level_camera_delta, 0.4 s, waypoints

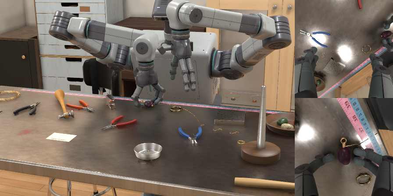R -11 613 1765, 3 100 2, 80 -4 60, 42, tips 0 -30 129, 12 29 130, -12 29 130. L 102 469 1597, 0 100 0, -33 0 94, 126, tips 0 75 145, 12 -74 147, -12 -74 147. Camera 617, -1 31 95, 100 3 0

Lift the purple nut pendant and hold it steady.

R500502501500500500493t500506500i500495500m500495500 L500500500
